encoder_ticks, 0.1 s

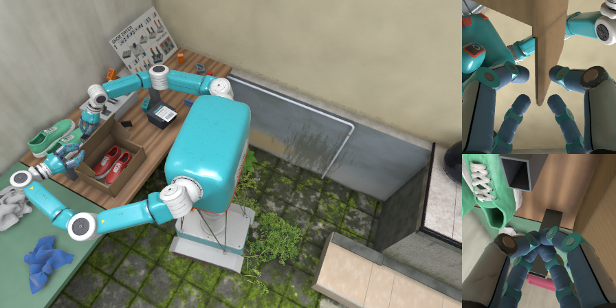R joints 83 25 -63 62 81 -62 -76, 634 -5 174, 34 43 -84, -64 76 13, 0, tips 0 -5 123, 8 0 124, 0 7 123, -8 0 124. L joints 69 48 -46 59 -24 96 27, 503 175 321, -42 -90 -12, 88 -36 -31, 31, tips 0 22 123, 22 0 123, 0 -22 123, -22 0 123. Torso joints 409. Base. Camera -215 656 1314, 11 -54 -83, -96 -27 5
2995,2338,1333,2756,2965,1343,1178,0,0,-5,123,8,0,124,0,7,123,-8,0,124,2829,2594,1529,2722,1773,3138,2356,31,0,22,123,22,0,123,0,-22,123,-22,0,123,409,0,0,2048

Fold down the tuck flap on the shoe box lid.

2995,2338,1333,2756,2965,1343,1179,0,0,-1,121,2,0,120,0,1,121,-2,0,121,2828,2593,1530,2727,1772,3131,2358,33,0,23,124,23,0,123,0,-23,123,-23,0,123,409,0,0,2048
